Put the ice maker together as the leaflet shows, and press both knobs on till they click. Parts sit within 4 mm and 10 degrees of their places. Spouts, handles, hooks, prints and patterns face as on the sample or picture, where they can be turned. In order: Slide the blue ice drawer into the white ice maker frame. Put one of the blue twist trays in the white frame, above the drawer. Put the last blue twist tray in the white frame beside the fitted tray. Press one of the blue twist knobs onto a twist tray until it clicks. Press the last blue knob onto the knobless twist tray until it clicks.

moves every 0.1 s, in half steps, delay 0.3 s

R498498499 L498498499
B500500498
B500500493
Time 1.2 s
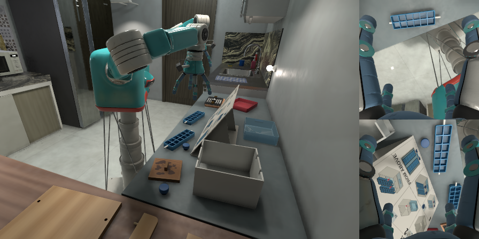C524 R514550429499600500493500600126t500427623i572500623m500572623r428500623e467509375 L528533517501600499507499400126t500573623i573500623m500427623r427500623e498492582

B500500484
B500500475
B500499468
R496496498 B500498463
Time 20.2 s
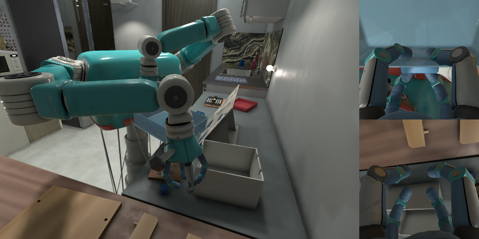C524 R508577333517598493474511596034t500476623i524500623m500524623r476500623e427529339 L471562408495600502520503402029t500521622i522500622m500479622r479500622e535489439

R535516581498486499500 L492586498498480499500i464502473m502533478r533502479e494568471
R529512569498488499500 L498574499498486499500i464502473m502533478r533502479e502568477
R523508550498490499500 L500552500498490499500i464502473m502533478r533502479e501548485
R514506535 L499534502498494499500i464502473m502533478r533502479
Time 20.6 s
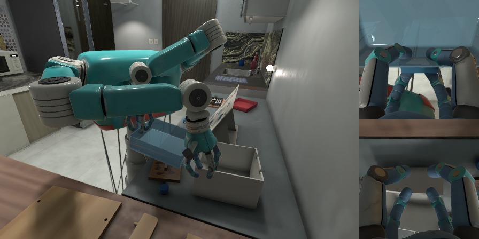C524 R520583351521598493459515590034t500476623i524500623m500524623r476500623e437532344 L463583404494600501541504409029t500521622i522500622m500479622r479500622e527500430

R506502520501498498500 L499516502i464502473m502533478r533502479
Li464502473m502533478r533502479
R498496499500500500500 L499496502501500498500i464502473m502533478r532502479
L499496502i464502473m502533478r532502479
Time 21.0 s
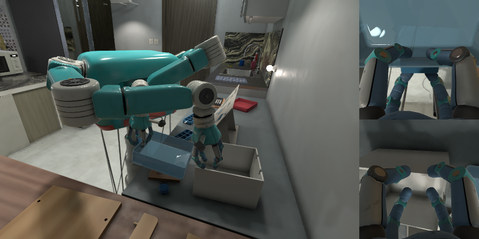C524 R525585363521598494453516587034t500476623i524500623m500524623r476500623e444533348 L463596404493600500549504413029t500521622i522500622m500479622r479500622e527511426

Li464502473m502533478r532502479
Li464502472m502533478r532502479
Li464502472m502533478r532502479
R496506498 Li464502472m502533478r532502479
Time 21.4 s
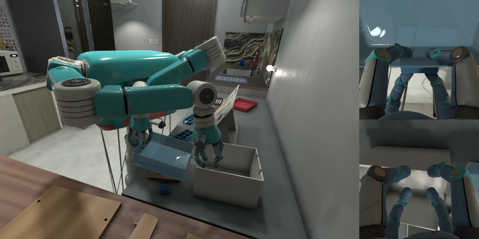C524 R526585364522597494453516587034t500476623i524500623m500524623r476500623e444533348 L464597404493600501549504413029t500521622i522500622m500479622r479500622e527511426

R495524496500498500500 Li464502473m502533478r532502479
R494534493 Li464502473m502533478r532503479
R496534494 Li464502472m502533478r532503479
R499532497498498499500 Li464502472m502533478r532503479
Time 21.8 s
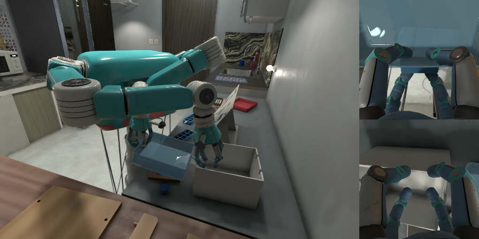C524 R525586363522597494453516587034t500476623i524500623m500524623r476500623e444534348 L464597404493600501549504413029t500521622i521500622m500479622r479500622e527511426

R497530501 Li464502472m502533478r532503479
R499518502500500500500 Li464502473m502533479r532503480
Li464502473m502533479r532503480
R496502503 Li464502473m502533479r532503480
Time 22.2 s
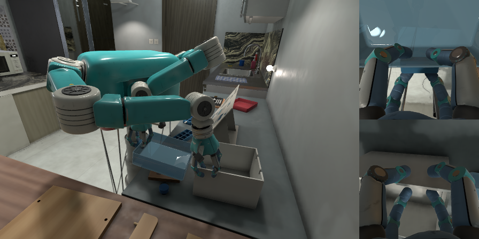C524 R525594362522597494451516586034t500476623i524500623m500524623r476500623e443538348 L464597404493600501549504413029t500521622i521500622m500479622r479500622e527511426

Rm500502500 Li464502472m502533479r532503480
Rt500505500i495500500m500501500r505500500 Li464502472m502533479r532503480
Li464502472m502533479r532503480
Rt500505500i495500500r505500500 Li464502472m502533479r532503480
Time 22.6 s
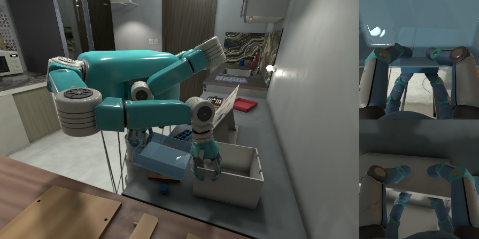C524 R525597362522597494452516586033t500476623i524500623m500523623r476500623e443540348 L464597404493600501549504413029t500521622i521500622m500479622r479500622e527511426

Rt500505500i495500500r500500499 Li464502472m502533479r532503480
Rt500505500i495500500r499500500 Li464502472m502533479r532503480
Rt500505500i495500500 Li464502472m502533479r532503480
Rt500505500i495500500 Li464502472m502533479r532503480
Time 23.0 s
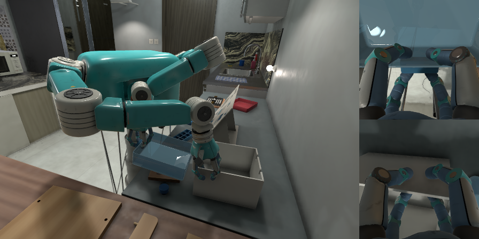C524 R525597362522597494452516586028t500480623i520500623m500522622r478500624e443540348 L464597404493600501549504413029t500521622i521500622m500479622r479500622e527511426

Rt500505500i495500500 Li464502472m502533479r532503480
Rt500505500i495500500 Li464502472m502533479r532503480
Rt500505500i494500500 Li464503472m502532479r532503480
Rt500505500i494500500 Li464503472m502532479r532503480
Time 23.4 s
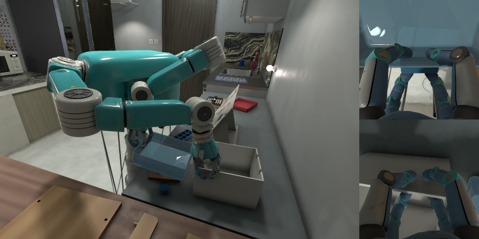C524 R525597362522597494452516586022t500486623i515500623m500522622r477500624e443540348 L464597404493600501549504413029t500521622i521500622m500479622r479500622e527511426

Rt500505500i494500500 Li464503472m502532479r532503480
Ri495500499r502500499 Li464503472m502532479r532503480
Rt500503498i494500496m500496499r507500498 Li464503472m502532479r532503481
Li464503472m502532479r532503481
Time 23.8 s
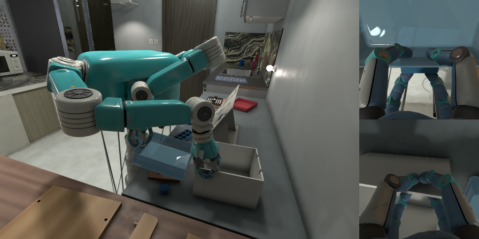C524 R525597362522597494452516586016t500492623i509500624m500522622r477500624e443540348 L464597404493600501549504413029t500521622i521500622m500479622r479500622e527511426

Rt500504497i493500496m500495499r508500498 Li464503471m502532479r532503480
Ri493500497m500496499 Lt500475483i464503471m502532479r532503480
Li464503472m502532479r532503480
Rr505500498 Lt500475484i464503472m502532479r532503480
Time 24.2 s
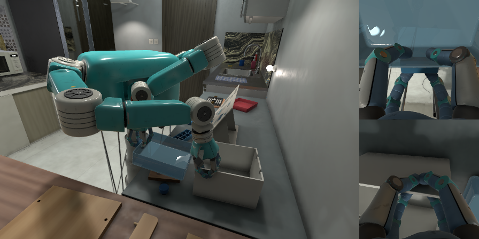C524 R525597362522597495451516586013t500494623i507500623m500520622r480500623e443540348 L464597404493600501549504413029t500521622i521500622m500479622r479500622e527511426

Ri494500497 Li464503472m502532479r532503480
Rt500503498 Li464503472m502532479r532503480
Li464503472m502532479r532503480
Li464503472m502532479r532503480
Ri495500497 Li464503472m502532479r532503480
Rt500503498 Li464503472m502532479r532503480
Li464503472m502532479r532503480
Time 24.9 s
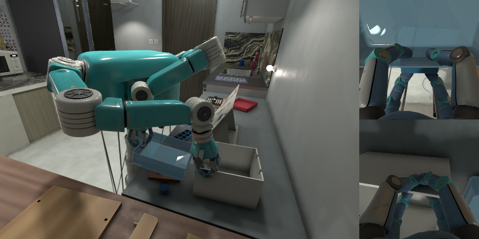C524 R525597363522597494451516586011t500494623i507500624m500519622r482500623e443540348 L464597404493600501549504413029t500521622i521500622m500479622r479500622e527511426

Rt500502498 Li464503472m502532479r532503480
Li464503472m502532479r532503480
Li464503472m502532479r532503480
Li464503472m502532479r532503480
Ri496500497 Li464503472m502532479r532503480
Li464503472m502532479r532503480
Ri496500498 Li464503472m502532479r532503480
Rt500502499 Li464503471m502532479r532503480
Li464503471m502532479r532503480
Ri496500498 Li464503471m502532479r532503480
Li464503471m502532479r532503480
Li464503471m502532479r532503480
Li464503471m502532479r532503480
Li464503471m502532479r532503480
Li464503472m502532480r532503481
Li464503472m502532480r532503481
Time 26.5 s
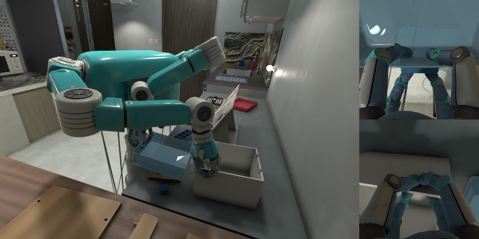C524 R525597363522597494451516586012t500493622i507500623m500519622r482500623e443540348 L464597404493600501549504413029t500521622i521500622m500479622r479500622e527511426

Li464503472m502532480r532503481
Ri497500498 Li464503471m502532479r532503480
Rt500501498 Li464503471m502532479r532503480
Li464503471m502532479r532503480
Li464503472m502532480r532503481
Rt500502499 Li464503472m502532480r532503481
Li464503471m502532480r532503480
Li464503471m502532480r532503480
R499494497501500503500 Li464503471m502532479r532503480
R504488495503500508500 Li464503472m502532480r532503481
R512480494504500511500t500501499 Li464503471m502532480r532503480
R516474494506502512500 Li464503471m502532480r532503480
R513474495506502512500 Li464503471m503532480r532503481
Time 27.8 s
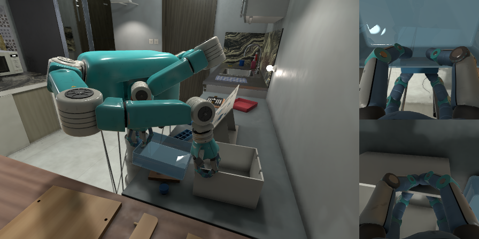C524 R525597362520598495451514586012t500493621i507500623m500519622r482500623e444540348 L464597404493600501549504413029t500521622i521500622m500479622r479500622e527511426

R510478498504500511500t500506497i491500495m500493497r508500496 Li464503471m503532480r532503481
R507484499504500506500t500515492i479500485m500481490r520500489 Li464503471m503532480r532503481
Rt500516491i477500484m500481489r520500488 Li464503471m503532480r532504481
R499496502500500500500t500515491i477500483 Li464503471m503532480r532504481
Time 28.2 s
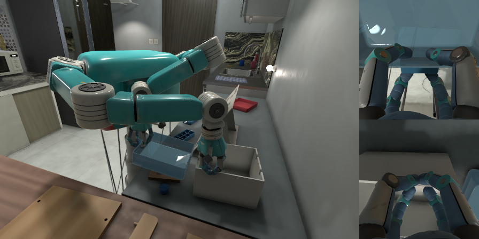C524 R528592361511599499451506587011t500493621i507500623m500517622r484500622e449537352 L464597404493600501549504413029t500521622i521500622m500479622r479500622e527511426

Rt500497502i501500501m500508506r494500505 Li464503471m503532480r532504481
Rt500499502i499500501m500506506r495500505 Li464503471m503532480r532504481
Ri498500501r496500504 Li464503471m503532480r532504481
Rt500503500i496500500m500500502r501500502 Li464503471m503532480r532504481
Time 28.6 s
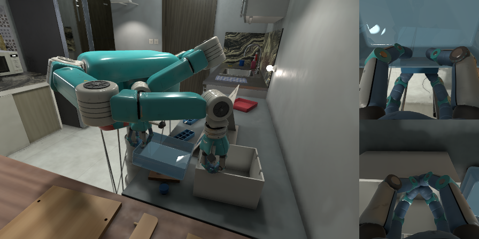C524 R529591361509600500450504587000t500496621i506500622m500507617r492500618e452536354 L464597404493600501549504413029t500521622i521500622m500479622r479500622e527511426

Rm500498501r503500501 Li464503471m503532480r532504481
Rr504500501 L504506497498498495500i464503471m503532480r532504481e499510497
Rm500497501r505500500 L508520488496496494500i464503471m503532480r532504481e499530493
Rm500497501r506500499 L510532483494496493500i464503471m503532480r532504481e497534492
Rt500503499m500496500r507500499 L511536481494496490500i464503471m503532480r532504481e497538492
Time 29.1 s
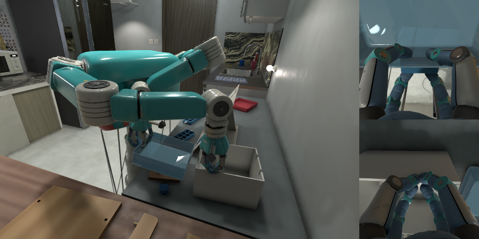C524 R529591361509600500450504587004t500494624i508500625m500511622r489500623e452536354 L464597404493600501549504413029t500521622i521500622m500479622r479500622e527511426

Rm500495500 L510534483495496491500i464503471m503532480r532504481e499542493
Rt500501499m500495500 L509528485496496494500t500475483i464503471m503532479r532504480e500534496
Rt500505497i491500495m500494497r509500495 L507520490496498494500i464503471m502533478r533503479e493516497
Ri490500495r509500495 Lt500477485i464503472m502534477r533503478
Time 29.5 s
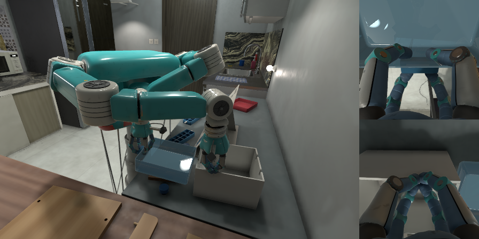C524 R529591361509600500450504587001t500494624i508500625m500508623r492500625e452536354 L466604401499600497551499414029t500521622i521500622m500479622r479500622e527518425

Li465503473m502535477r534503478
Lt500477486i465503473m502535476r534503478
R498502499 Li465503473m502535476r534503478
Rt500502498i494500497m500497498r505500497 L496490503502500505500i465503473m502535476r534503478
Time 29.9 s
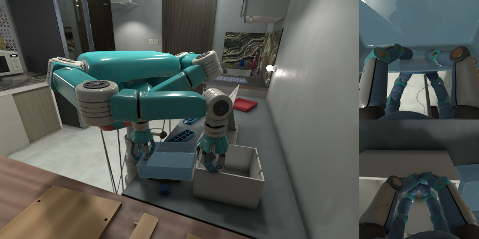C524 R529591361509600500450504587000t500494624i507500625m500507623r493500625e452536354 L468608398504600496553494415029t500520620i521500621m500477623r478500623e526523424

Rt500494499i503500498m500504499r497500498 L492474503503502508500i465503473m502536476r534503477
Rt500487500i512500499m500512500r489500499 L489460504505502509500i465502473m502535476r534503477
Rt500486500i514500499m500513501r487500500 L489452504505502509500i465503473m502535477r533503478
Rm500514501r489500500 L491456505503502508500i465503473m502534477r533503479
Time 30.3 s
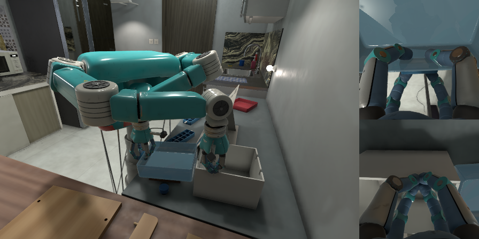C524 R529591361509600500450504587001t500493623i507500625m500507623r493500624e452536354 L467607398502600496553496415029t500520621i521500621m500477623r478500623e526522424

Rm500513502 L491464505502500505500i465502473m502534477r533503479
R497500501497498496500i503500500 L494476504503500504500i465502473m502535477r533503479
R496504498494498490500i501500500m500502501 Li465502473m502535477r533503478
R495510497493498488500t500501500i499500500m500498500 Li465502473m502535477r533503478
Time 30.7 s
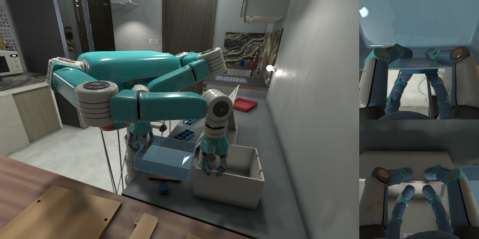C524 R529592361509600500450504587025t500479623i520500623m500518622r481500623e452536354 L465598399495600499552502415029t500521621i521500621m500478622r479500622e530520425

R496516500494498488500 Li465502474m502535477r533503479
R496522500497498492500 Li465502474m502535477r533503479
R498528499497500496500 Lt500477486i465502474m502535477r533503479
R498530499m500499500 Li465502473m502535477r533503478
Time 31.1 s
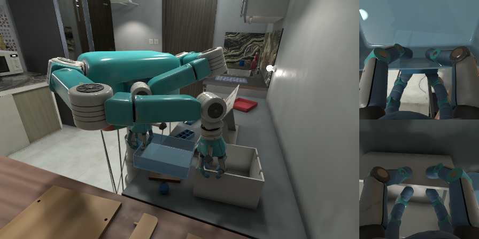C524 R528594361516599497450511586030t500479623i521500623m500522623r479500623e449537352 L465597399494600501552504415029t500521621i521500621m500478622r479500622e530519426

R498526499r501500500 Li465502473m502535477r533503478
R497518501 L498496499499500497500i465502474m502535477r533503479
Rm500498500 Li465502474m502535477r533503479
Rr502500500 Li465502474m502535477r533502478
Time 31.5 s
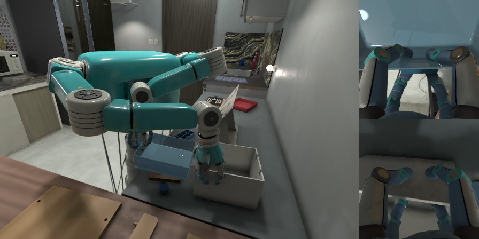C524 R528600361519598495450514585029t500480623i520500623m500522623r478500623e447541351 L465597399494600500552504415029t500521621i521500621m500478622r479500622e530519426

Rt500501500i498500500r501500500 Li465502474m502535477r533502478
Rt500505500i494500500m500499500 L499498502i465502473m502535476r533502478
Li465502474m502535476r533502478
Rt500505500i494500500 Li465502474m502535476r533502478
Rt500505500i494500500 Li465502474m502535476r533502478
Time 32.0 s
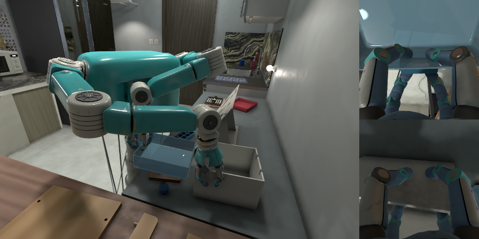C524 R528602361518598495450514585028t500480623i520500624m500521624r478500623e447542351 L465596399494600500552503415029t500521621i521500621m500478622r479500622e530519426

Rt500505500i494500500 Li465502474m502535476r533502478
Rt500505500i494500500 Li465502474m502535476r533502478
Rt500505500i493500499 Li465502474m502535476r533502478
Rt500505500i493500499 Li465502474m502535476r533502478
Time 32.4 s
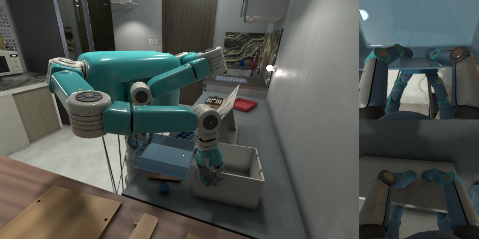C524 R528602361518598495450514585021t500487623i513500624m500521624r478500623e447542351 L465597399494600500552503415029t500521621i521500621m500478622r479500622e530519426

Rt500505500 Li465502474m502535476r533502478
Rt500505500 Li465502474m502535476r533502478
Rt500503498i495500497m500495498r505500498 Li465502474m502535476r533502478
Rt500503497i493500496m500493498r506500498 Li465502474m502535476r534502478
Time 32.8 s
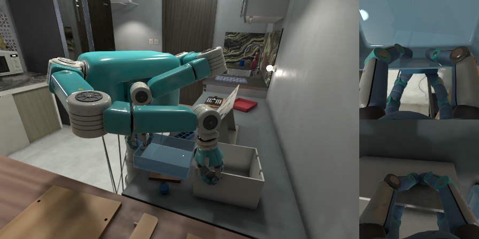C524 R528602361518598495450514585016t500492624i507500624m500521624r478500623e447542351 L465597399494600500552503415029t500521621i521500621m500478622r479500622e530519426

Rt500503497r506500498 Li465502474m502535476r534502477
Rm500494498 Li465502474m502535476r534502477
Li465502474m502535476r534502477
Li465502474m502535476r534502477
Rt500503498i495500497 Li465502474m502535475r534502477
Li465502474m502535475r534502477
Li465502474m502535476r534502477
Rt500502498 Li465502474m502535476r534502477
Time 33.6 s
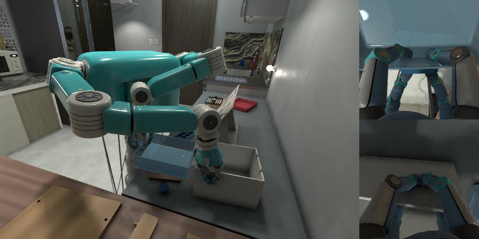C524 R528602361518598495450514585013t500493623i506500624m500519623r480500623e447542351 L465597399494600500552503415029t500521621i521500621m500478622r479500622e530519426

Li465502474m502535476r534502477
Li465502474m502535476r534502477
Li465502474m502535476r534502477
Li465502475m502535476r534502477
Ri496500497 Li465502475m502535476r534502477
Li465502475m502535476r534502477
Ri496500498 Li465502475m502535476r534502477
Rt500502499i496500498 Li466502475m502535476r534502477
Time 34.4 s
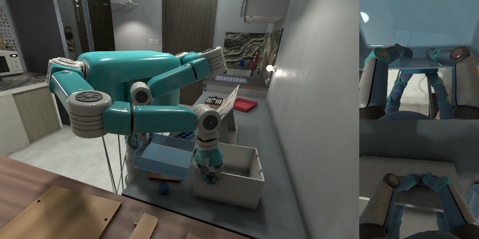C524 R528602361518598495450513585014t500492622i505500623m500519623r481500623e447542351 L465597399494600500552503415029t500521621i521500621m500478622r479500622e530519426

Li466502475m502535476r534502477
Ri496500498 Li466502475m502535476r534502477
Lt500477487i466502475m502535476r534502477
Li466502475m502535476r534502477
Li466501475m502535476r534502477
Lt500477486i466501475m502535476r534502477
Li466501475m502535476r534502477
Rt500501499 Li466501475m502535476r534502477
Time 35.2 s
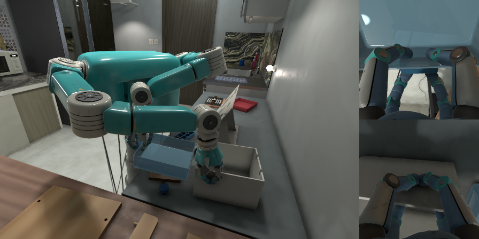C524 R528602361518598495450513585014t500492622i506500623m500519623r481500623e447542351 L465597399494600500552503415029t500521621i521500622m500478622r479500622e530519426

Li466501475m502535476r534501477
Ri497500498 Li466501475m502535476r534501477
Li466501475m502535476r534501477
Li466501475m502535476r534501477
Li466501475m501535476r534501477
Li466501475m501535476r534501477
Li466501475m501535476r534501477
Li466501475m501535476r534501477
Li466501475m501535476r534501477
Li466501475m501535476r534501477
Li466501475m501535476r534501477
Li466501475m501535476r534501477
Li466501475m501535476r534501477
Li466501475m501535476r534501477
R502492496501500503500 Li466501475m501535476r534501477
R507486494503500508500 Li466501475m501535476r534501477
R512480494506500512500 Li466501475m501535476r534501477
R512476497506500512500 L499496502i466501475m501535476r534501477
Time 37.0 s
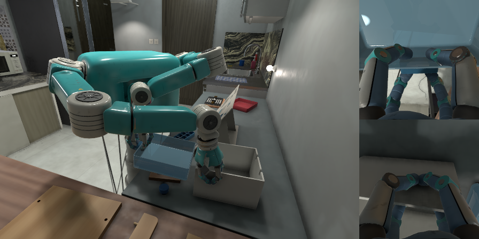C524 R528602361518598495450513585014t500492622i506500622m500519623r481500623e447542351 L465597399494600500552503415029t500521621i521500622m500478622r479500622e530519426

R512476499506500512500 Li466501475m501535476r534501477
R509480500505500509500
R506486501504500506500
R502492501501500503500
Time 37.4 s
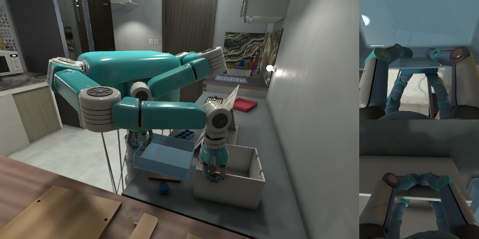C524 R530599360510600499449506586012t500492622i506500623m500517622r482500622e452540355 L465597399494600500552503415029t500521621i521500622m500478622r479500622e530519426

hold
Rt500507496i487500493m500491496r509500496
Rt500517488i474500479m500477485r523500485
Rt500525480i464500465m500467474r533500474
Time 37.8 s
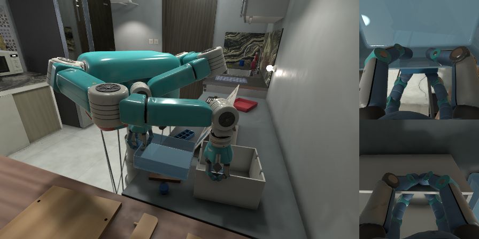C524 R531597359506600501449502586011t500492622i507500623m500516622r483500622e456539359 L465597399494600500552503415029t500521621i521500622m500478622r479500622e530519426

Rt500524481m500470475r530500476
R500492504t500521485i467500471m500474480r526500481
Rt500523482i465500466m500471476r529500477
Rm500471477
Rt500524482i464500466 L500498504
hold
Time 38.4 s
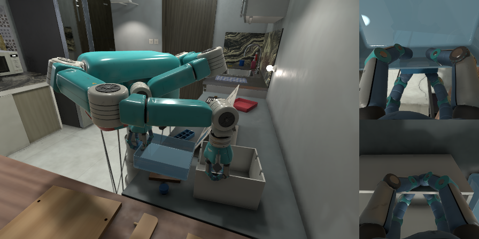C524 R531597359505600501449502586004t500495621i506500622m500512620r487500620e456539359 L465597399494600500552503415029t500521621i521500622m500478622r479500622e530519426

L501496503500500500500
R499492506497502496500 L507494503501502503500
R498492510496502494500 L515492505503504508500
R497494512497502492500 L521490508502504510500
R498494514495502491500t500524480i464500465m501471477 L521492508502504510500
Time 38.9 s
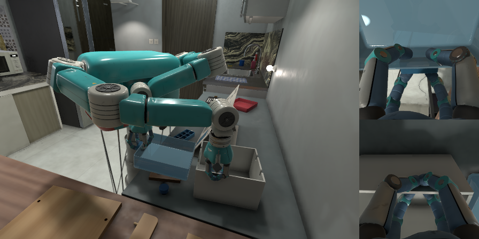C524 R531597359505600501449502586004t500495621i506500623m500512621r487500620e456539359 L465597399494600500552504415029t500521621i521500622m500478622r479500622e530519426

R496496514495502491500 L517492506503504508500
R499496513497502492500 L514494502502504505500
R504496506498502495500 L518494500
R512496503498500495500m501472478r528500478 L523496498
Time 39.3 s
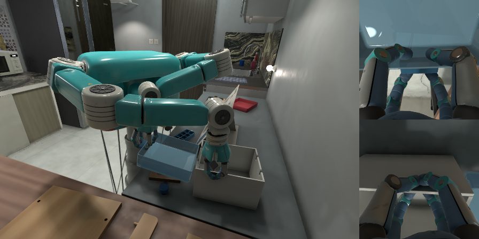C524 R531597361510599498450507586004t500495621i506500623m500512620r487500621e453539356 L469596400487599503549509413029t500521621i521500622m500478622r479500622e538520428

R519496498497500492500t501525479m501472478 L529498494
R522496495497500492500t501523481i466500469m501474481r525500481 L533498491
R523496493497500492500t501522483i468500472m502476483r523500483 L533498491
R524496496497500492500t501523481i466500469m502474481r525500481 L533498491
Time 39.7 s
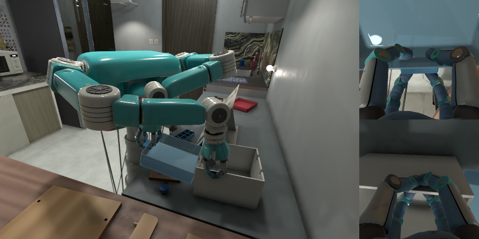C524 R532597362514599496451511587004t500495621i506500623m500512620r487500621e452539355 L472595400483598504547512413029t500521621i521500622m500478622r479500622e542521430

R524496496497500492500t501525479i464500465m502472478r528500478 L533498491
R520496496497500492500t501523481i466500469m502475482r525500482 L528498491
R512496499t501525478i464500464m502472478r528500478 L511506496
Rt501526478m502472478 L493516501
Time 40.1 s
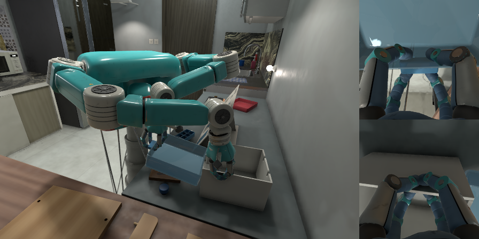C524 R537597360520598495452514587004t500495621i506500623m500512620r487500621e454539357 L478595399483598504547512413029t500521621i521500622m500478622r479500622e546522433

R499496502t501521484i469500474m502479486r521500486 L489522504
Rt501522483i468500473m502478485r522500485 L494520504
Rt501520485i471500477m503481488r518500488 L496510503
Rt501520485m503481488
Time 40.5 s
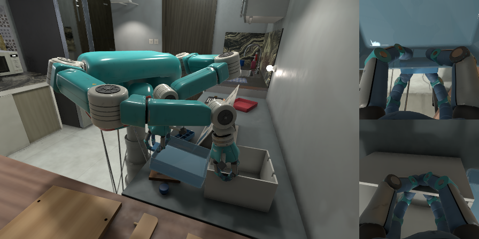C524 R540597359522597494453516587004t500495621i506500623m500512620r487500621e456540359 L480597398484599504547511413029t500521621i521500622m500478622r479500622e547523433

Rt501520485m503482488
Rt501522482i468500472m503478485r522500485
Rt501525478i464500465m503474480r526500480 L502496501
Rt501526477i463500463m503472479r527500478 L508496497500502496500
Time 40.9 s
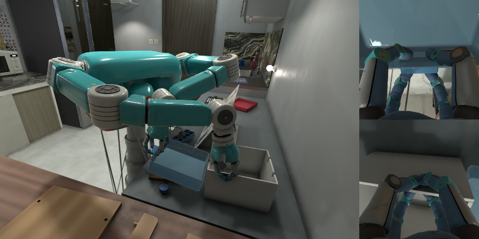C524 R540597359523597494453517587005t500494622i506500623m500513620r487500621e456539358 L479601398484599504547511413029t500521621i521500622m500478622r479500622e546525432

Rt501526477i463500464m503472479r527500479 L515496496499502493500
Rt501526477m503472479 L518498495
Rt501526477m503472479 L523500493
Rt501526477m503472480 L528502491498500495500
Rt501526477m503473480 L534502489i466500476r535500475
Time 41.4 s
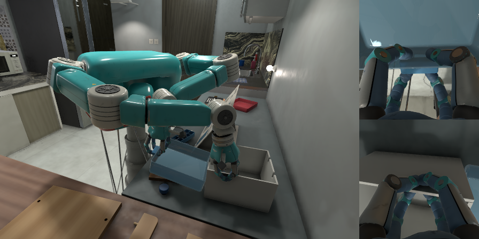C524 R540597359523597494453517587004t500495621i506500623m500513620r487500621e456540358 L481600397486599504546510412029t500521621i521500622m500478622r479500622e546524432

Rt501527477m503473480
Rt500524481i464500465m500471476r529500476
hold
hold
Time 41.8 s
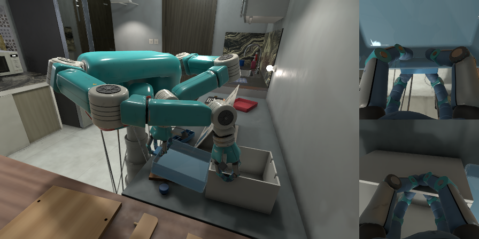C524 R541597359524597493454518587004t500495621i506500623m500512621r488500621e456540359 L483601397485599505545511412029t500520621i520500622m500478622r478500622e547525433

L504494502
L491492509499496497500
L484492515500498500500
L482492516500498500500r534500477
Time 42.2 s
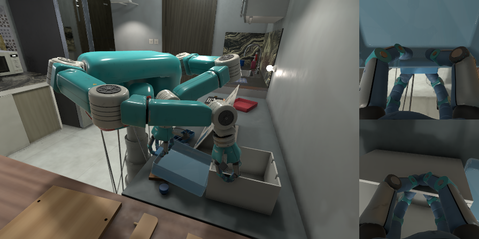C524 R541597358524597493454518587005t500494622i506500623m500512621r488500621e456540359 L484601397486599504544510411028t500520621i521500622m500478622r478500622e548525433

L486494511
hold
hold
hold
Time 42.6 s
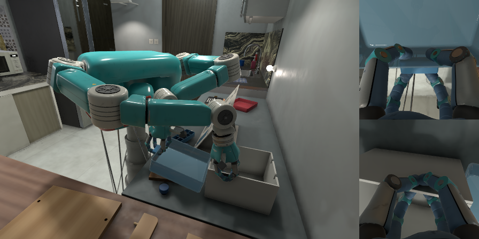C524 R540597359523597494453517587005t500494622i506500623m500513621r489500620e456540358 L481600399485599504544510411029t500521622i521500622m500479621r479500621e547524433

L502500510498500499500
L507502514497502496500
L511502510
L514500502
L519500498499500497500
